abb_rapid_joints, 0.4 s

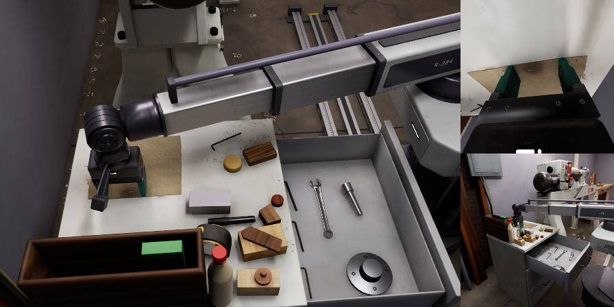R joints -15 192 192 0 -90 -75, 805 206 633, 0 1 -100, 100 1 0, 70. Torso joints 346. Base. Camera 621 741 1383, -5 -63 -77, -100 7 0
MoveAbsJ [-15.2,191.8,191.7,0.3,-90.0,-75.2], vmax, fine, tool0;
g_MoveTo 69.9;
Set_torso [345.6];
Set_base [0.0,0.0,0.0];

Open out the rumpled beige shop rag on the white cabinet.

MoveAbsJ [-15.3,192.0,192.0,0.2,-89.9,-75.1], vmax, fine, tool0;
g_MoveTo 70.0;
Set_torso [376.4];
